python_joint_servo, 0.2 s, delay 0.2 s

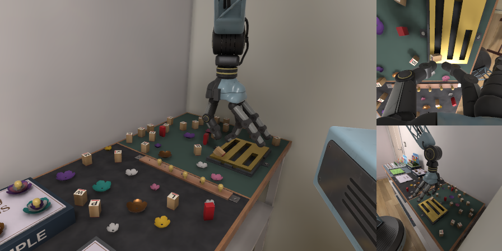R joints -61 52 -41 106 44 43 113, 607 312 90, -3 -7 -100, -46 -89 7, 10, tips 0 -18 176, 30 125 157, 0 16 178, -30 125 157. Torso joints 586. Base. Camera -102 374 394, 93 6 -37, 9 -99 6
arm.servo_j([-1.062, 0.900, -0.709, 1.853, 0.767, 0.753, 1.974])
arm.gripper.move(0.010)
arm.move_thumb(0.000, -0.018, 0.176)
arm.move_index(0.030, 0.125, 0.157)
arm.move_middle(0.000, 0.016, 0.178)
arm.move_ring(-0.030, 0.125, 0.157)
torso.move(0.586)
base.move(0.000, 0.000, 0.000)

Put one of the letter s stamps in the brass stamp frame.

arm.servo_j([-0.997, 0.891, -0.649, 1.815, 0.715, 0.803, 1.813])
arm.gripper.move(0.026)
arm.move_thumb(0.000, -0.027, 0.176)
arm.move_middle(0.000, 0.025, 0.178)
arm.move_ring(-0.030, 0.126, 0.157)
